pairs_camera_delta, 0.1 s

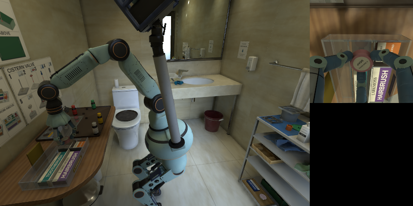R -442 176 722, 2 91 41, 91 15 -39, 36, tips 0 -25 146, 23 13 146, -23 13 146. Base. Camera 516, -2 -91 -41

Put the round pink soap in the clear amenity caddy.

position x=+0 y=+6 z=+2 rotation rx=-0.7 ry=+0.0 rz=+0.1 grip=-14 thumb thumb_x=+0 thumb_y=+10 thumb_z=-4 index index_x=-13 index_y=-7 index_z=-6 middle middle_x=+13 middle_y=-7 middle_z=-6
